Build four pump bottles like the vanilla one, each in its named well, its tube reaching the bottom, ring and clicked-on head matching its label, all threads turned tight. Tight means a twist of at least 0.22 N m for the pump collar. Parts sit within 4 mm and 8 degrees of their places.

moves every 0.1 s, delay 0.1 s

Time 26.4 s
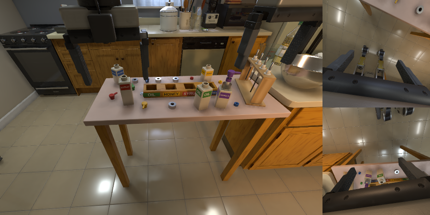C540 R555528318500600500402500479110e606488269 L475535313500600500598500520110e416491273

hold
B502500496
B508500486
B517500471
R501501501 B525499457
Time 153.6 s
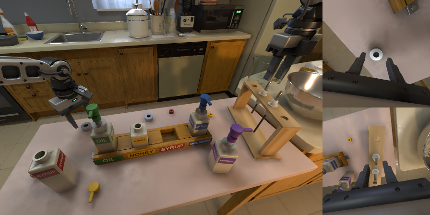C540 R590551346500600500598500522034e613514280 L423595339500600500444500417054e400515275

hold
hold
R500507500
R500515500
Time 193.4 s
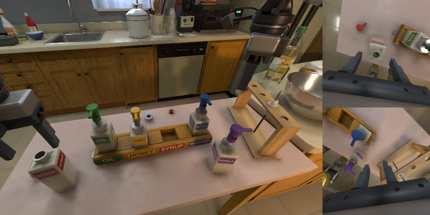C540 R557546327500600500548500588034e610512282 L430563288500600500594500534072e375515241

R552503507500492499500
R550505506500492500500
R546507505500493500500
R533510504500496499500
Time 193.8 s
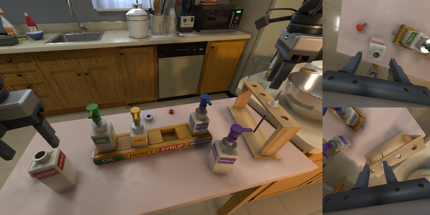C540 R579547329499600500538500592034e617519274 L430563288500600500594500534072e375515241

R518511503500498499500
R507508502
hold
R500500500
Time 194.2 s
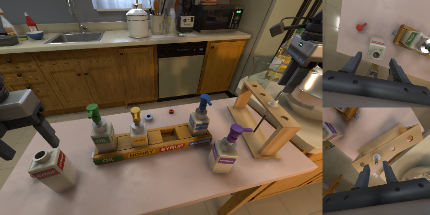C540 R589551331500600500534500594034e619522270 L430563288500600500594500534072e375515241

hold
L500501500
L500508500
L500517500
L500528500
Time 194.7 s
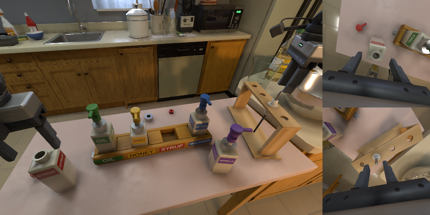C540 R589551331500600500534500594034e619522270 L430566288500600500594500534072e375516241

L500534500
L500530500
L500521500
L500512500
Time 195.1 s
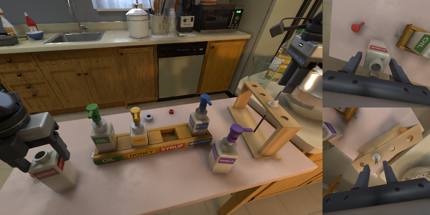C540 R589551331500600500534500594034e619522270 L430578288500600500594500534072e374521242

L500506499500501500476
L500501500
L500498500
hold
L500498500500500500494
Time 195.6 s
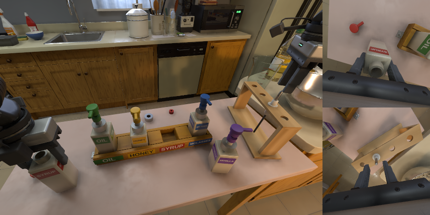C540 R589551331500600500534500594034e619522270 L430580288500600500594500534052e374522242

hold
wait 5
L501489500e501491499
L501477500e501487498
L500463500
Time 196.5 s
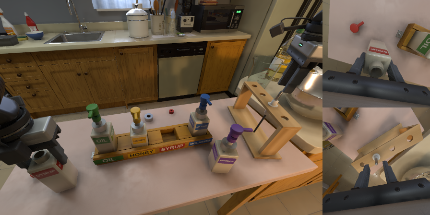C540 R589551331500600500534500594034e619522270 L430578288500600500594500534052e374520242

L500452500
L500444500
L500442500
L500442500
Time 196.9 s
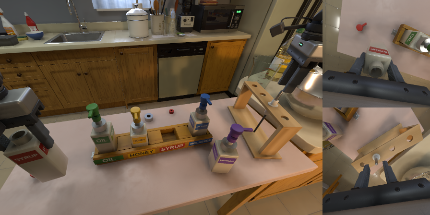C540 R589551331500600500534500594034e619522270 L430559288500600500594500534052e376514241

L501443501500499500500e510474503
L507446503500496500500
L514451506500493501500e518469510
L528461513500486501500e526464515
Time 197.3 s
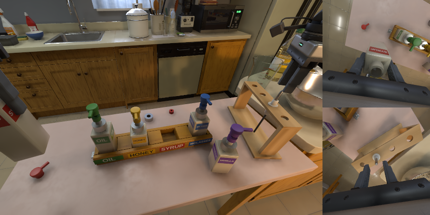C540 R589551331500600500534500594034e619522270 L431535288500600499593500536052e380503243

L540470519501478500500e533464521
L547480523501474500500e538469526
L550488524500473500500e541475527
L552494524500472500500e544479526
